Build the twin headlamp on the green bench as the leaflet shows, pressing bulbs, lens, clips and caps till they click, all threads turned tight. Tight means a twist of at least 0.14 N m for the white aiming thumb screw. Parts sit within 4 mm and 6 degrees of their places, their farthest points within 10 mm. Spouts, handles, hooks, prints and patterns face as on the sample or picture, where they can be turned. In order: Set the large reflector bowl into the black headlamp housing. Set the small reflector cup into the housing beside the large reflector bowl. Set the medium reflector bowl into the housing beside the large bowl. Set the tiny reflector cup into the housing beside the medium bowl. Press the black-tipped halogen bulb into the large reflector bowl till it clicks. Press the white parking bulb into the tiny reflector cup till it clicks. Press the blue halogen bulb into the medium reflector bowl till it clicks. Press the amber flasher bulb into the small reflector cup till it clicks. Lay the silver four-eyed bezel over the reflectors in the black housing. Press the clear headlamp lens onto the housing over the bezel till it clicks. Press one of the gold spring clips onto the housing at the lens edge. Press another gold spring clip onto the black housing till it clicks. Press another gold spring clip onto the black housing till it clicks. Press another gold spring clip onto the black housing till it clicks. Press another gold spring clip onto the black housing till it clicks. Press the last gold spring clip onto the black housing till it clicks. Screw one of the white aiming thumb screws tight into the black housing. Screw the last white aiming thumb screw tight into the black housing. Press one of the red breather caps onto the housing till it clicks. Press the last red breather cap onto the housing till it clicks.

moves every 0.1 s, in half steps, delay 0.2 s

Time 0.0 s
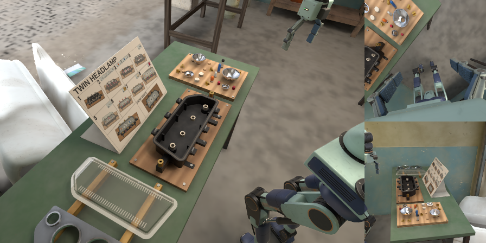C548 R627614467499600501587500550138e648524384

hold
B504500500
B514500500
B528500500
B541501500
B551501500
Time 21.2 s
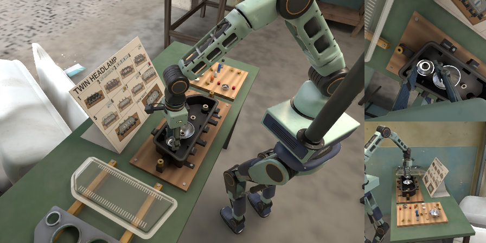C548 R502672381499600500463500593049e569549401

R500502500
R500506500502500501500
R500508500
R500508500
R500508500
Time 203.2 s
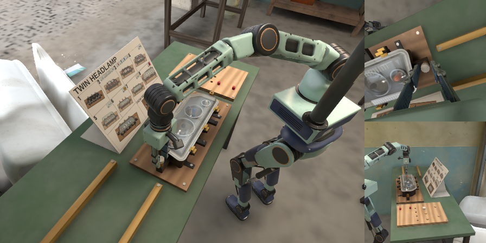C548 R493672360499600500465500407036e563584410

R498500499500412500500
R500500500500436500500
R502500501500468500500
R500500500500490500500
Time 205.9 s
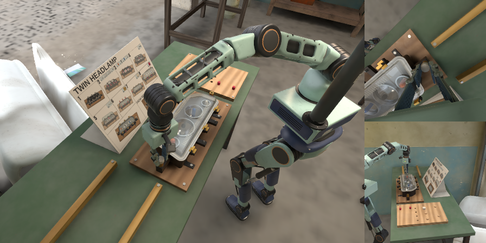C548 R493672360499600501408500460025e565583407

R502502501499608502500
R502502501499602502500
R502502501499580502500
R502502501501552503500
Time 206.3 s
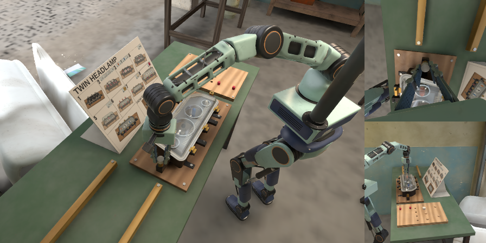C548 R493672360500600500404500528025e565582405

R502502501501538503500
R502502501501534503500
R502502501501534503500
R502502501502540501500
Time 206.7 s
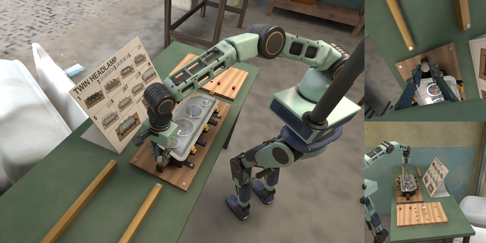C548 R493672360500600500419500558025e566581405

R502502501502564501500
R502502501501590503500
R502502501502604501500
R502502501502608501500
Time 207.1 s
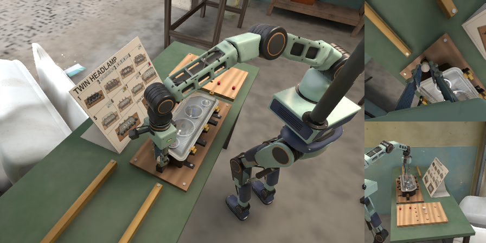C548 R493672360499600500454500589025e567580403

R502502501502608501500
R502502501502602501500
R502502501502578501500
R502502501502550501500
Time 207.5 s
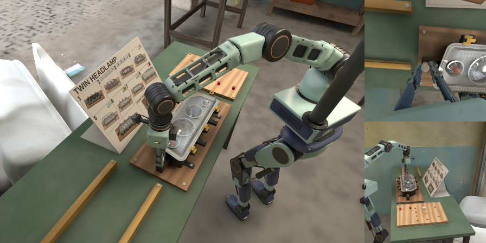C548 R493672360499600500538501593025e568579400

R502502501502538501500
R502502501502536501500
R502502501500534500500
R502502501500540500500
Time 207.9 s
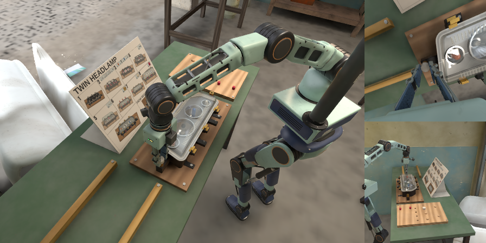C548 R493672360499600500563501577025e569578398

R502502501500564500500
R502502501500590500500
R501502503500604500500
R501502503500608500500
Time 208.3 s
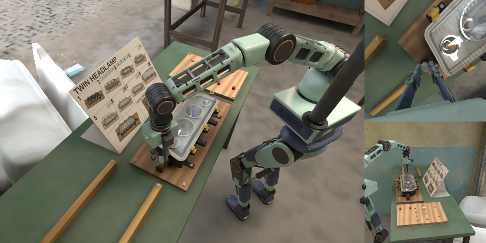C548 R493672360499600500594501534025e570579396

R501502503500608500500
R501502503500606500500
R501502503500592500500
R501502503502574501500
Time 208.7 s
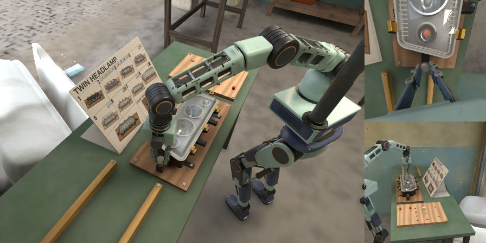C548 R493672360499600500594501466025e571579393

R501502503502542501500
hold
hold
hold
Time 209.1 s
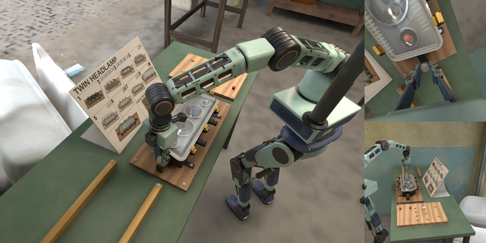C548 R493672360499600500576501435025e572580392

R501502503502498501511
hold
hold
R498500499499500502500
R498500499500484500500
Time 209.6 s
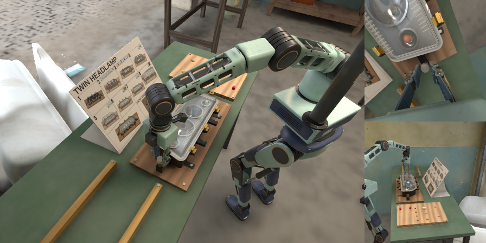C548 R493672360499600501577501436036e572579392

R500500500500456500500
R500500500500428500500
R499498502500408500500
R500500500501396498500
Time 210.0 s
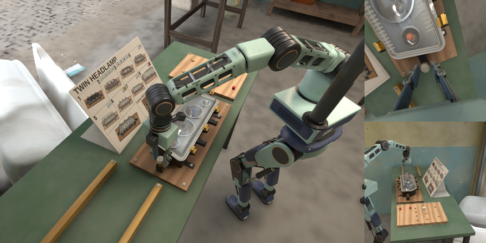C548 R493672360499600501589501454036e572579393

R500500500501394498500
R500500500501392498500
R500500500500392500500
R500502500500392500500
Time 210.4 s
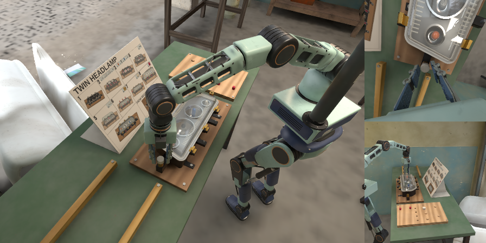C548 R493672360499600501593501537036e570579396

R500500500501394498500
R500500500501394498500
R500500500501394498500
R500500500500392500500
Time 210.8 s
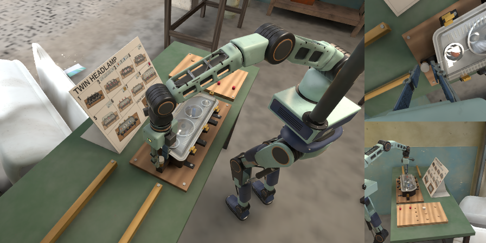C548 R493672360499600501538500592036e569579399

R501500498498392499500
R500498500501394498500
R500500500501394498500
R500500500500392500500
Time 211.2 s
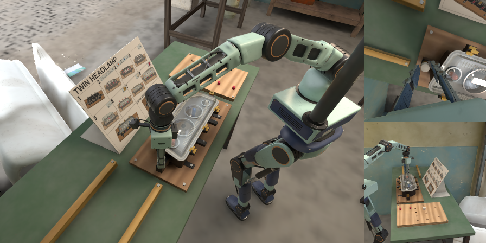C548 R493672360499600500469499595036e567580402

R500500500500392500500
R501498498501394498500
R500500500501394498500
R500502500500392500500
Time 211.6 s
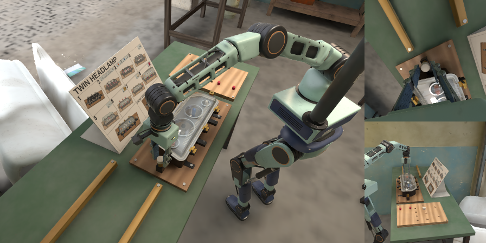C548 R493672360499600500410499544036e566581405

R500500500500394500500
R500500500500394500500
R500500500500394500500
R500500500501392498500
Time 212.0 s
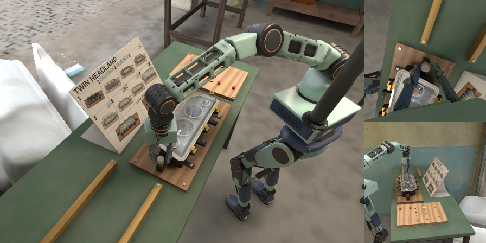C548 R493672360499600500410499457036e565582408

R500500500501392498500
R500502500500394500500
R500500500500392500500
R498498499500400500500
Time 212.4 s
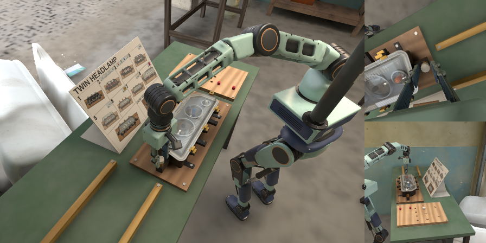C548 R493672360499600500458500409036e563584410

R499500497500416500500
R500500500500442500500
R502500501500474500500
hold
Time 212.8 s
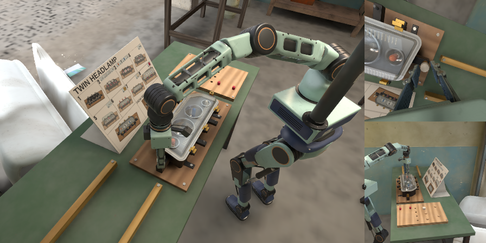C548 R493672360499600500525501403036e563585412

R500500500
R499500502500502500475
hold
R500500500
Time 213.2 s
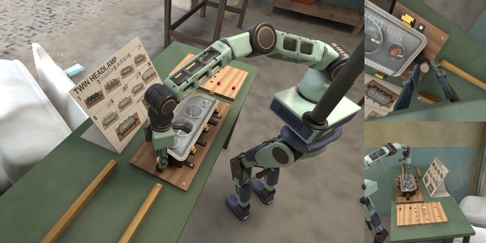C548 R493672360499600500531500405036e563585412

hold
hold
hold
hold
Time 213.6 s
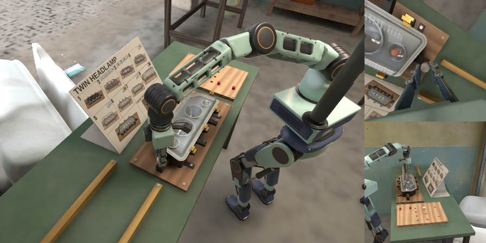C548 R493672360499600500531501405025e563585412

hold
hold
hold
R501500498500528500500e498504499
R501500498500560500500
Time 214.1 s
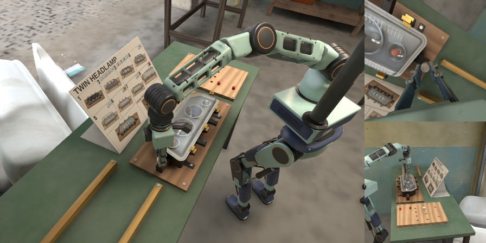C548 R493672360499600500531501405025e563585412

R501500498500584500500
R501500498500598500500
R500500500499606502500
R500500500499608502500
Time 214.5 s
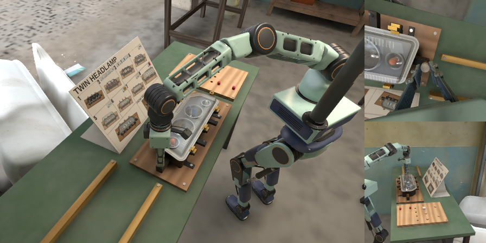C548 R493672360499600500484500401025e563584411

R500500500500606500500
R500502500499608502500
R500502500499606502500
R500502500499606502500
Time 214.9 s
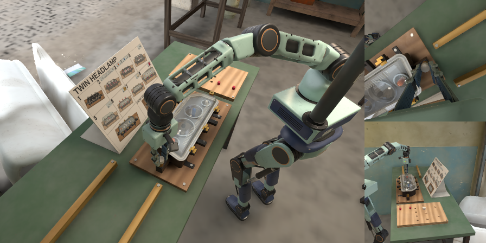C548 R493672360499600500412500452025e564583408

R502502501499608502500
R502502501499606502500
R502502501501606503500
R502502501501608503500
